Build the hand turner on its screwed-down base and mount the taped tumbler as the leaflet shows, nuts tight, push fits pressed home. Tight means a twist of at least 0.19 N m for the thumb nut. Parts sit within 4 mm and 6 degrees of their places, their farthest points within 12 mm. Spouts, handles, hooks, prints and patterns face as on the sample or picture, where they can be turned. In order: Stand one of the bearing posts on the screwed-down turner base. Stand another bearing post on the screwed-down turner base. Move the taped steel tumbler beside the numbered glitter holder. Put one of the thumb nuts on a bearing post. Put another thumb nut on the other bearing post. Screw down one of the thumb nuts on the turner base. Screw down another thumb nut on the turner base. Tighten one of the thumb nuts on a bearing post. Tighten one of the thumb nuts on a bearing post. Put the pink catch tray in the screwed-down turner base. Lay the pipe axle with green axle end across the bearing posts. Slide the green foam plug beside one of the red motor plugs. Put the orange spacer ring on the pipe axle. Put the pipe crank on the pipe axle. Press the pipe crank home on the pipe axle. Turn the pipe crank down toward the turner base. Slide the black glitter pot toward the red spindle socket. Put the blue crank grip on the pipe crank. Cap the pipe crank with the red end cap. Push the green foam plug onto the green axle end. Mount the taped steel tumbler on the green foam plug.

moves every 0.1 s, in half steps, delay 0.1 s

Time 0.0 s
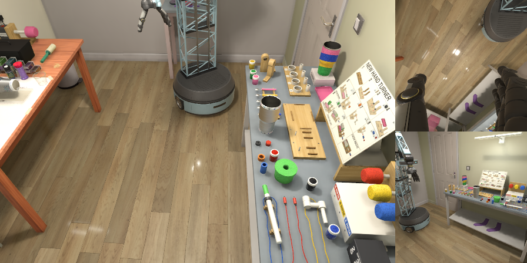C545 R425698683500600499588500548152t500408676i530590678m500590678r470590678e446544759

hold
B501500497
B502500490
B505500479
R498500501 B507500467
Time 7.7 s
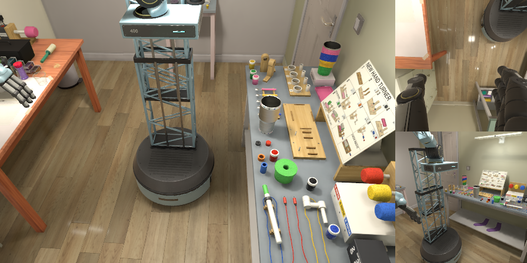C545 R285698501500600500600500495152t500408676i530590678m500590678r470590678e343544554

R502498499 B519501572
B520501576
B521501580
R503500500 B521501583
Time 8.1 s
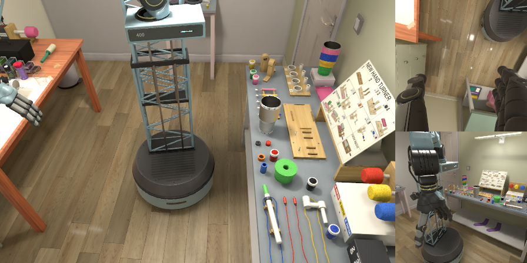C545 R310698463500600500599500516152t500408676i530590678m500590678r470590678e356544528

B522502585
R503500500 B522502588
B522502588
B522502587
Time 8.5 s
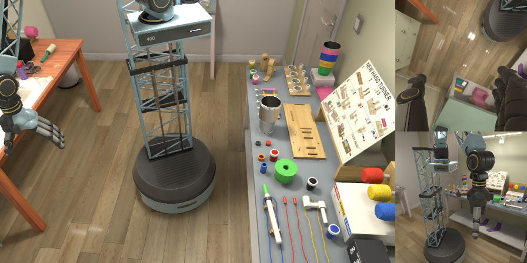C545 R349698428500600500592500539152t500408676i530590678m500590678r470590678e378544501

B522502587
B522502586
B522502583
B521502580
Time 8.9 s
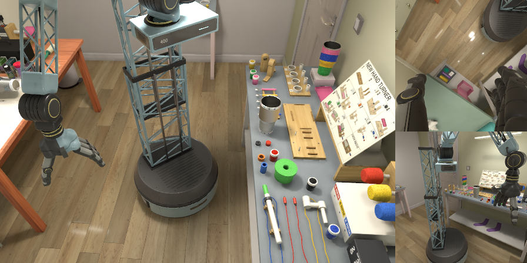C545 R394698403500600500581500559152t500408676i530590678m500590678r470590678e405544481

B520502577
B519502573
R498498501 B518501569
B517501564
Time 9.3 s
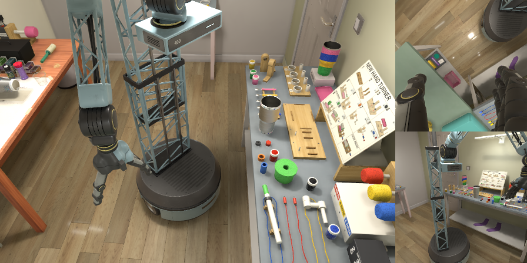C545 R438698390500600500567500575152t500408676i530590678m500590678r470590678e432544469

B515501559
B514501553
R498500501 B512501546
B510501539
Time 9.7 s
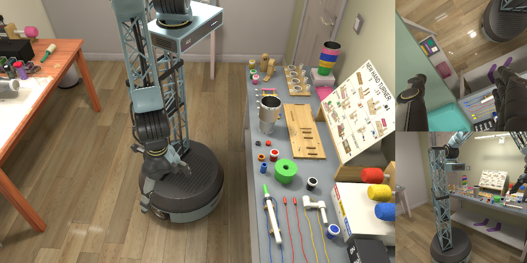C545 R471698387500600499554500584152t500408676i530590678m500590678r470590678e453544463

R497500500 B508501532
B506501525
B505501518
R496500501 B503501510
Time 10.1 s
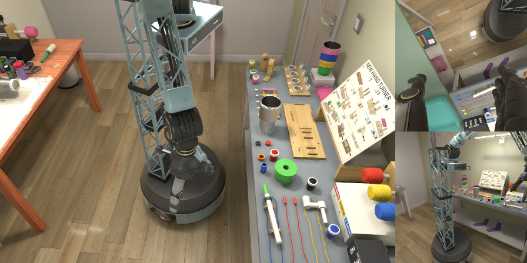C545 R487698387500600499548501588152t500408676i530590678m500590678r470590678e464544462

hold
hold
hold
hold
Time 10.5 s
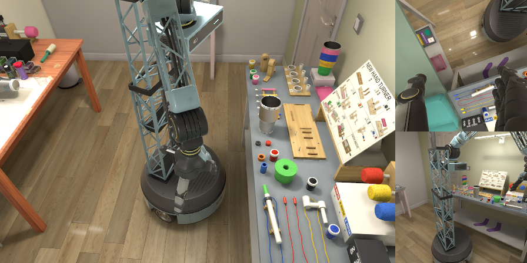C545 R488698387500600499548500588152t500408676i530590678m500590678r470590678e464544462

hold
hold
hold
B500500500
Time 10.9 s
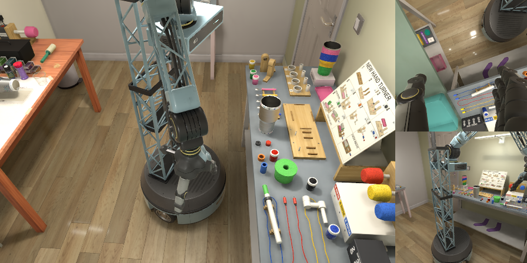C545 R488698387500600499548500588152t500408676i530590678m500590678r470590678e464544462

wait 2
R500498500e499504506
Re499506508
Re498508510
Re498506510
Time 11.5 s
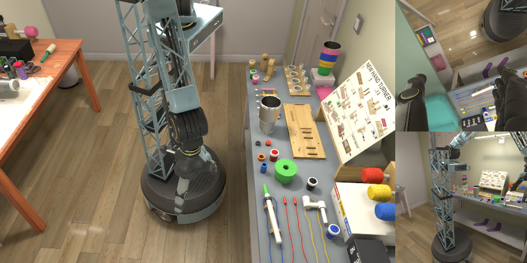C545 R488698387500600499547500588152t500408676i530590678m500590678r470590678e464545463

Re498508510
Re499510511
Re499512511
Re499514514
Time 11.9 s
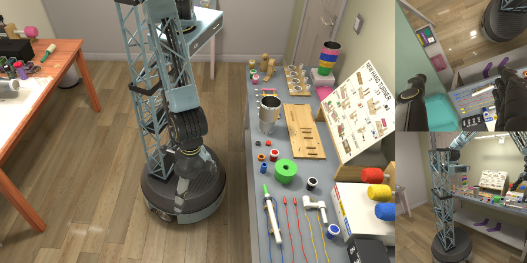C545 R488698387500600499547501588152t500408676i530590678m500590678r470590678e464547465

Re497514515
Re497516515
Re498518517
Re498520520
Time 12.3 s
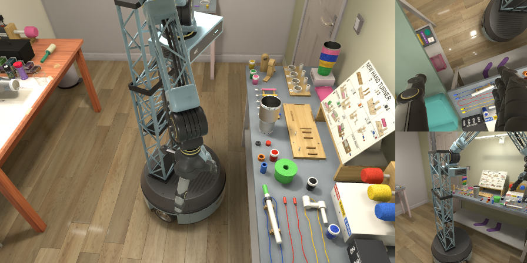C545 R488698387500600499547501588152t500408676i530590678m500590678r470590678e463550468

Re497522521
Re497522521
Re498522520
Re498524520
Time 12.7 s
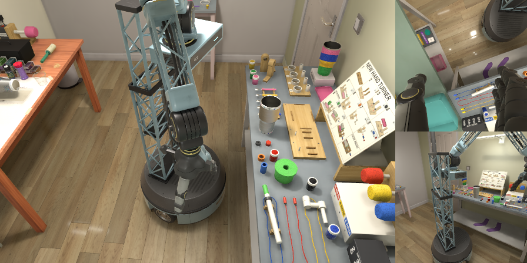C545 R488698387500600499548501588152t500408676i530590678m500590678r470590678e463554472

Re498524520
R500498500e498526520
Re498526520
Re500528518
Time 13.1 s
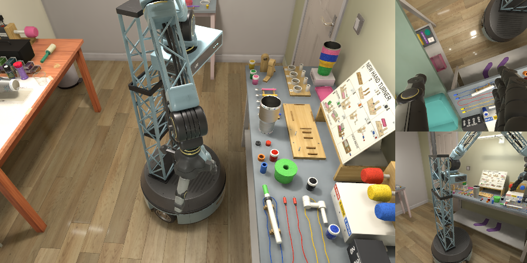C545 R488697387500600499547500588152t500408676i530590678m500590678r470590678e462559477

Re500528518
Re500528518
R500500500e500528518
Re500528518
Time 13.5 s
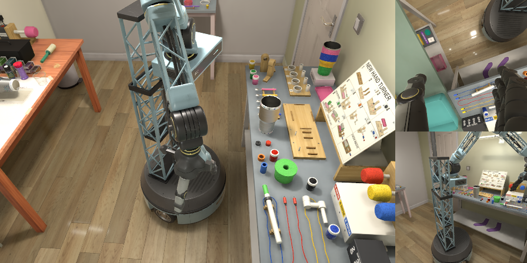C545 R488697387500600499547501588152t500408676i530590678m500590678r470590678e462564481

Re501530517
Re501530517
Re500530516
R499500498e500530516
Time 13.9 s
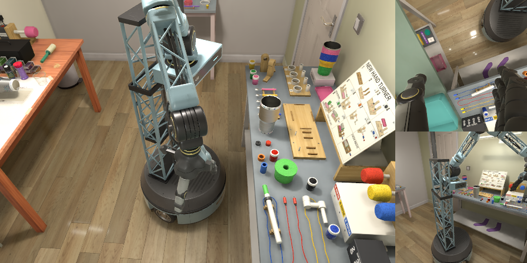C545 R488697387500600499547500588152t500408676i530590678m500590678r470590678e463570484

Re500530516
R500502500e500532516
Re500532516
Re503532516
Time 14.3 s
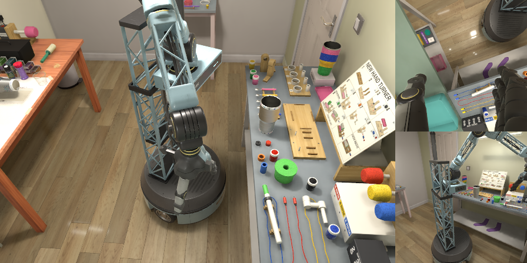C545 R488698387500600499547500588152t500408676i530590678m500590678r470590678e462576487

Re503532516
Re501532514
Re499530511
Re500524510
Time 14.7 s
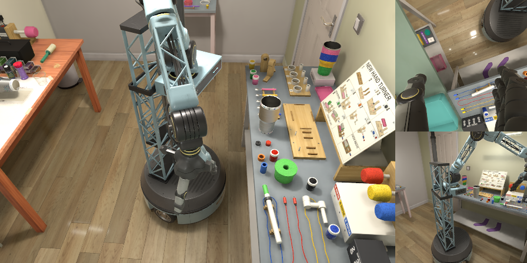C545 R488698387500600499547500588152t500408676i530590678m500590678r470590678e463582490

R500500500e501520507
Re502518506
hold
R500502500e501514504
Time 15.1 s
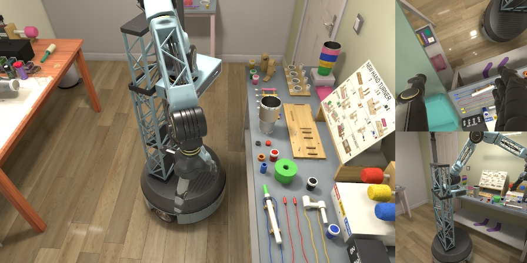C545 R488698387500600499547500588152t500408676i530590678m500590678r470590678e463586492

Re500512503
hold
hold
hold
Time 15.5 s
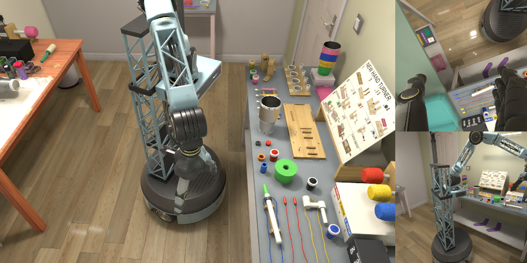C545 R488698387500600499547500588152t500408676i530590678m500590678r470590678e463587492

hold
R508504519t500501500i500499500m500499500r500499500
R517508543t500505500i500495500m500495500r500495500
R533512581t500508500i500492500m500492500r500492500
R545516611t500510500i500490500m500490500r500490500
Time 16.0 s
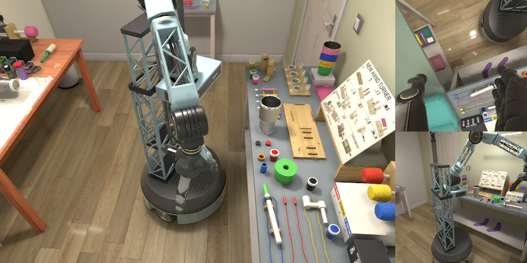C545 R490699392500600499547500588152t500411676i530587679m500587679r470587679e464584498

R554518629t500510499i500490499m500490499r500490499
R558518633t500509499i500490499m500490499r500490499
R561520631t500507500i500489500m500489500r500489500
R563520630t500506500i500489500m500489500r500489500
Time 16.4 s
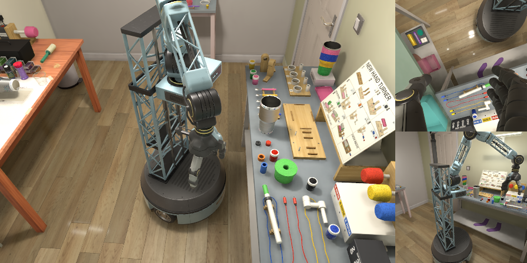C545 R501703417500600499547501588128t500422676i530573678m500573678r470573678e469574515

R567518629t500506500i500489500m500489500r500489500
R569518627t500507500i500489500m500489500r500489500
R570518626t500508499i500489500m500489500r500489500
R570518626t500509499i500488500m500488500r500488500
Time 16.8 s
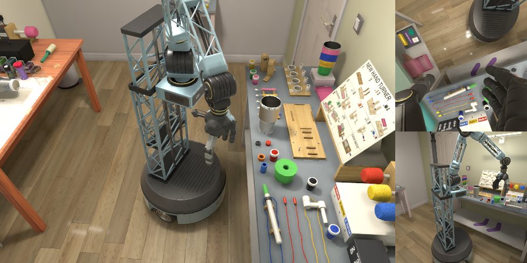C545 R515707443500600499548501588108t500429676i530560678m500560678r470560678e475569530

R572518625503506500500t500509500i500488500m500488500r500488500
R572518625503512500500t500510500i500488500m500488500r500488500
R570518623503524497500t500510500i500495500m500495500r500495500
R569518625505534496500t500511500i500495500m500495500r500495500
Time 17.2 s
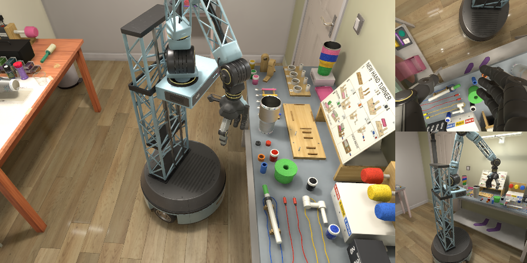C545 R529710468500600499552501585084t500439676i530547678m500547678r470547678e479566542

R570516626507546496500t500510500i500497500m500497500r500497500
R570518623509554495500t500510500
R570518623509560495500t500502500i500498500m500498500r500498500
R567518626509562498500t500511499i500493499m500493499r500493499
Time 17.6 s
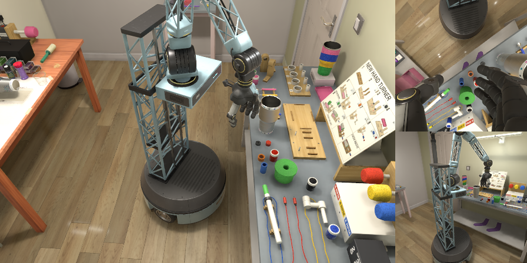C545 R543714493503600502577497564070t500450676i530543678m500543678r470543678e482565550

R565516626509560498500t500502500i500499500m500499500r500499500
R562518623510558500500t500501500
R558518621511558501500t500501500
R558518618511556501500
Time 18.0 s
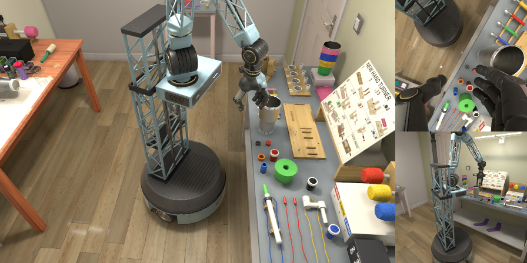C545 R555718518504600506596494527064t500454676i530541678m500541678r470541678e485565554

R555516618510554502500
R551516616510552502500e522508482
R550516614511550504500e529510476
R549518610511550504500e538512474
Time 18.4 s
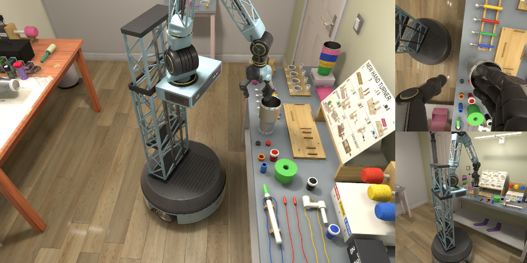C545 R566721542505599510599496490064t500455676i530542678m500542678r470542678e489566551

R550516611509548505500
R547518607508544506500
R543516602508540506500
R540518599508540506500
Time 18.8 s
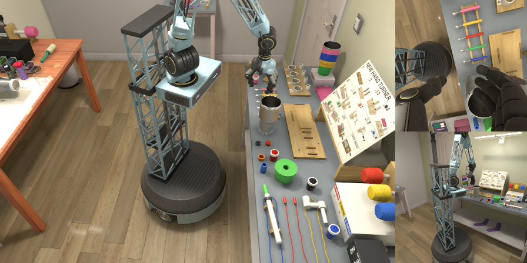C545 R575725563504599513591502460064t500455676i530542678m500542678r470542678e499568548

R538516596508538506500
R538516593506538508500e563520495
R535516590505538509500e564520499
R536516587505540509500
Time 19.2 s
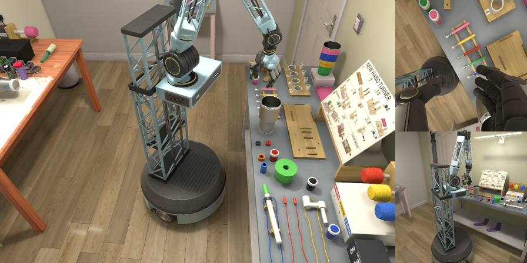C545 R582728582502599516577509437064t500455676i530542678m500542678r470542678e512572548

R533516584505540509500
R532518583505542512500
R535518583503544513500
R536520587501548514500
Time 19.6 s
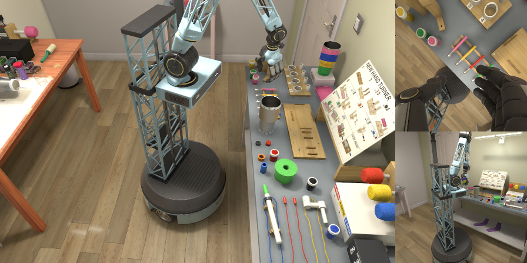C545 R589731599499598519555516418064t500455676i530542678m500542678r470542678e525576553

R535518590501550514500
R537520592500552516500
R540520589498554517500
R541522593498556520500
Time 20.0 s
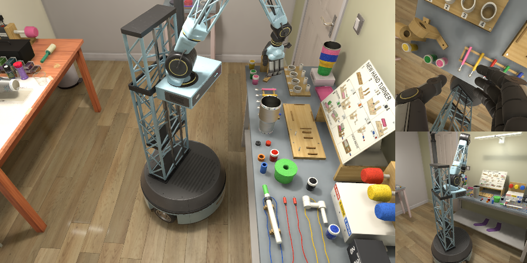C545 R596735617495598520522521405064t500455676i530542678m500542678r470542678e537582564

R543522597497558518500e559540563
R545524598495562519500
R550528604492566522500
R552530607492570525500
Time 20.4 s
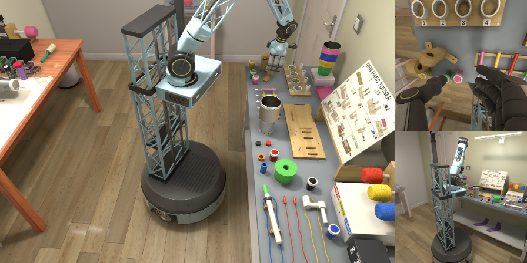C545 R605740637489597521478518404064t500455676i530542678m500542678r470542678e549591579

R547524591492560519500
R531516563496542514500
R514506530498522507500
hold
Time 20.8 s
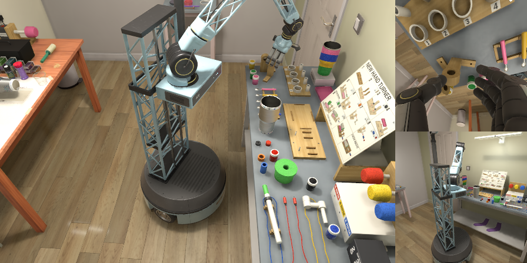C545 R613744653483596521444509418064t500455676i530542678m500542678r470542678e556599591

hold
hold
hold
R500500500
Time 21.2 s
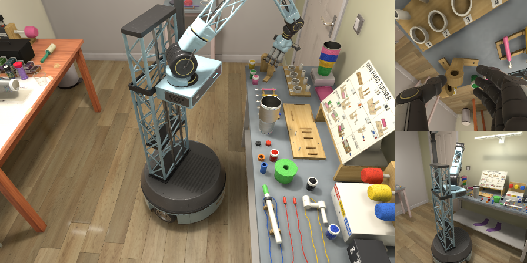C545 R613745654484596522442508419064t500455676i530542678m500542678r470542678e555599591

hold
R501508514
R504520533
R501542538
R494556528e527534520
